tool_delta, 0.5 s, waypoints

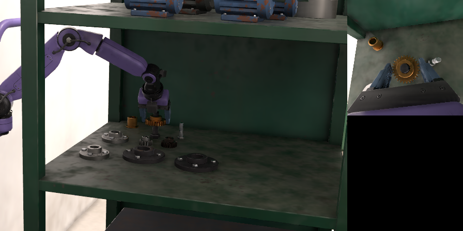R -38 465 1913, 9 80 59, 99 0 -14, 72. Camera 1514, 1 23 97, 100 -5 0

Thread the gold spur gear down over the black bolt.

R479500528500500500484
